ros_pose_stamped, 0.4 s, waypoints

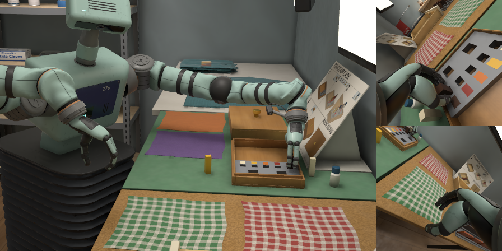R 485 -300 142, 0 0 -100, 96 30 0, 44, tips 13 11 104, 20 67 105, 5 68 105. L 737 209 48, 0 3 -100, -51 86 3, 28, tips 13 -19 104, 20 -59 105, 5 -59 105. Base. Camera 1243 -985 553, -56 77 -30, 80 60 1
right_pose: {position: {x: 0.4855, y: -0.3000, z: 0.1425}, orientation: {x: 0.593, y: 0.805, z: 0.000, w: 0.000}}
right_gripper: {position: 0.0437}
right_thumb: {thumb_x: 0.0127, thumb_y: 0.0113, thumb_z: 0.1042}
right_index: {index_x: 0.0198, index_y: 0.0672, index_z: 0.1051}
right_middle: {middle_x: 0.0052, middle_y: 0.0679, middle_z: 0.1050}
left_pose: {position: {x: 0.7371, y: 0.2087, z: 0.0484}, orientation: {x: -0.266, y: 0.964, z: 0.015, w: 0.002}}
left_gripper: {position: 0.0275}
left_thumb: {thumb_x: 0.0128, thumb_y: -0.0187, thumb_z: 0.1042}
left_index: {index_x: 0.0201, index_y: -0.0588, index_z: 0.1052}
left_middle: {middle_x: 0.0053, middle_y: -0.0588, middle_z: 0.1051}
base: {forward: 0.0000, left: 0.0000, turn_left: 0.000}

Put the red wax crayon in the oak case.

right_pose: {position: {x: 0.4852, y: -0.2999, z: 0.1425}, orientation: {x: 0.593, y: 0.805, z: 0.000, w: 0.003}}
right_gripper: {position: 0.0440}
right_thumb: {thumb_x: 0.0128, thumb_y: 0.0110, thumb_z: 0.1042}
right_index: {index_x: 0.0198, index_y: 0.0674, index_z: 0.1051}
right_middle: {middle_x: 0.0052, middle_y: 0.0676, middle_z: 0.1054}
left_pose: {position: {x: 0.7366, y: 0.2081, z: 0.0581}, orientation: {x: -0.267, y: 0.964, z: 0.016, w: 0.001}}
left_gripper: {position: 0.0294}
left_thumb: {thumb_x: 0.0129, thumb_y: -0.0176, thumb_z: 0.1043}
left_index: {index_x: 0.0200, index_y: -0.0602, index_z: 0.1052}
left_middle: {middle_x: 0.0052, middle_y: -0.0602, middle_z: 0.1051}
base: {forward: 0.0000, left: -0.0003, turn_left: -0.001}
